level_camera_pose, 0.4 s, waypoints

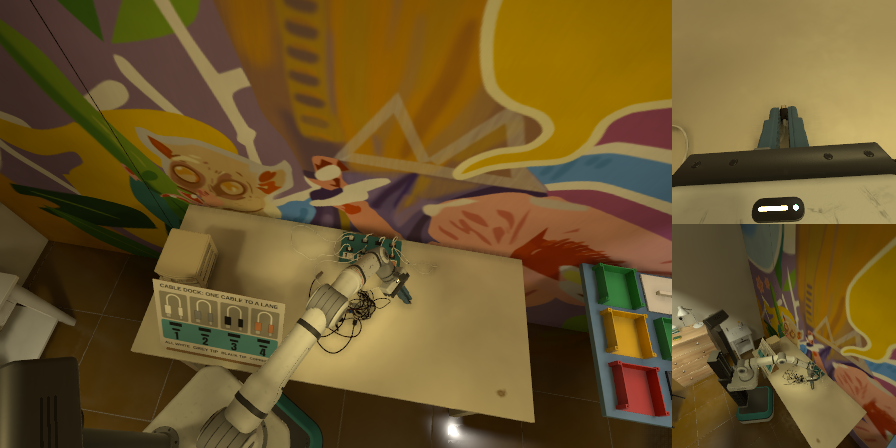R 352 1430 480, 59 67 -44, -62 3 -79, 9. Base. Camera 2194, 5 87 49, 100 -6 0
R588857370559567456438503421009 B500500500

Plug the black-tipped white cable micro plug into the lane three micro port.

R585841373541587473423516438000 B499500500
